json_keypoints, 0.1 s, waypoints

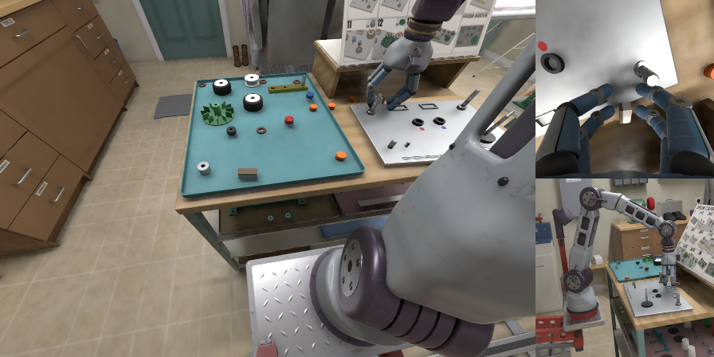R 740 -221 29, 0 0 -100, 45 89 0, 31, tips 18 -23 147, 18 24 147, -18 23 146, -18 -23 147. Base. Camera 318 179 317, 57 -9 -81, -16 -99 0
{"arm": {"points": [740.5, -220.6, 148.6, 728.6, -243.3, 28.7, 751.7, -197.8, 28.6], "thumb": [18.4, -23.5, 146.5], "index": [18.4, 23.6, 146.7], "middle": [-18.4, 23.5, 146.5], "ring": [-18.4, -23.5, 146.6]}, "base": [0.0, 0.0, 0.000]}

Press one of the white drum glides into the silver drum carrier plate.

{"arm": {"points": [740.5, -220.5, 148.9, 728.9, -242.7, 29.0, 751.3, -198.4, 28.9], "thumb": [18.4, -22.7, 146.5], "index": [18.4, 21.5, 146.7], "middle": [-18.4, 22.0, 146.4], "ring": [-18.4, -22.5, 146.6]}, "base": [0.0, -0.1, -0.001]}
